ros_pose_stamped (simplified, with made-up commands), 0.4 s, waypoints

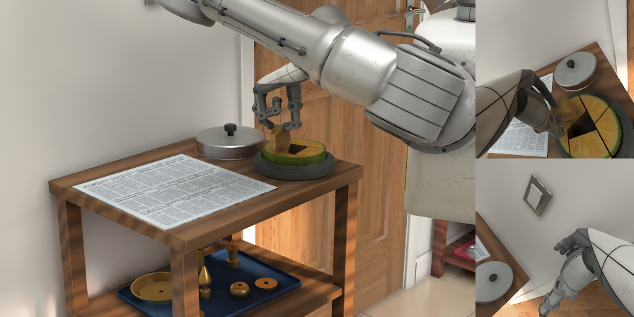R 585 -381 330, 0 0 -100, 100 0 0, 104, tips 9 -10 133, 25 112 135, 7 113 135, -11 113 131. L 443 -185 87, 0 -1 -100, -100 -1 0, 7, tips 17 -35 122, 18 -68 123, 7 -48 69, -11 -46 62. Camera -114 1210 546, 40 -86 -33, -91 -42 -1
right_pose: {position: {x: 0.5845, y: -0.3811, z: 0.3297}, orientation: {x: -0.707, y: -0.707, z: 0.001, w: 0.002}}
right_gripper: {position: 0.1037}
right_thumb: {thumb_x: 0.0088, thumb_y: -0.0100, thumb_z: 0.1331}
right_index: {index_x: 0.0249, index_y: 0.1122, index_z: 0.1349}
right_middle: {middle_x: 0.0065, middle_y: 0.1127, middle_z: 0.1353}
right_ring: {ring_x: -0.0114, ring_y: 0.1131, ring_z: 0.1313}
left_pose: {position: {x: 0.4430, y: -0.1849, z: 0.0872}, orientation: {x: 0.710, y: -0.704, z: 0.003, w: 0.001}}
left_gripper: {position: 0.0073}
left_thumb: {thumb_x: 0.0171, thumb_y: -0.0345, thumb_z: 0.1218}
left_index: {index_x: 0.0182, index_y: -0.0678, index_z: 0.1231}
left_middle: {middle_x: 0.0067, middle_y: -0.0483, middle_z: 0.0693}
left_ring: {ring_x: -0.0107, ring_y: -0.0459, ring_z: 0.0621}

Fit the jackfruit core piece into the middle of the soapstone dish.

right_pose: {position: {x: 0.5846, y: -0.3808, z: 0.3296}, orientation: {x: -0.707, y: -0.708, z: 0.000, w: 0.001}}
left_pose: {position: {x: 0.4150, y: -0.2076, z: 0.0812}, orientation: {x: 0.714, y: -0.701, z: 0.002, w: 0.001}}
left_gripper: {position: 0.0000}
left_thumb: {thumb_x: 0.0170, thumb_y: -0.0382, thumb_z: 0.1206}
left_index: {index_x: 0.0185, index_y: -0.0645, index_z: 0.1216}
left_middle: {middle_x: 0.0067, middle_y: -0.0483, middle_z: 0.0692}
